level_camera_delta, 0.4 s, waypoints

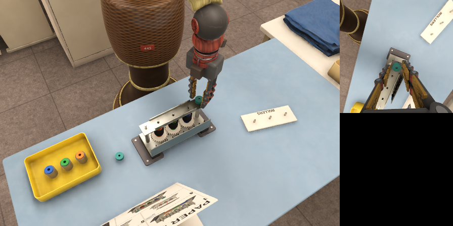R 91 672 526, 0 100 0, 81 0 -58, 36. Base. Camera 817, 0 82 57, 100 0 0

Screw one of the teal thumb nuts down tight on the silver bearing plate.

R500500499500397500500
